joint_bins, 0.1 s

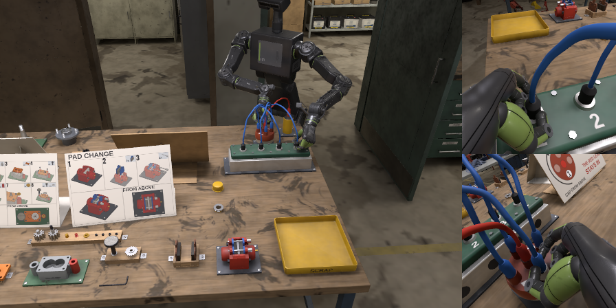R joints 64 -5 -89 81 5 -72 144, 526 210 112, 39 68 -63, 87 -49 1, 4, tips 22 33 105, 20 59 108, 6 45 63, -11 43 56, -22 41 51. L joints 51 60 -53 74 60 -37 64, 630 434 102, 37 -44 -82, -79 -62 -3, 4, tips 21 -34 103, 18 -61 107, 6 -45 60, -10 -43 56, -22 -42 51. Torso joints 466. Base. Camera 2115 1031 1106, -70 -46 -55, -54 84 0

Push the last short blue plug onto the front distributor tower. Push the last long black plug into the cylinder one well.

128 128 128 128 128 128 128 0 128 128 128 128 128 128 128 128 128 128 128 128 128 128 128 128 128 128 128 128 128 128 0 128 128 128 128 128 128 128 128 128 128 128 128 128 128 128 128 128 128 128
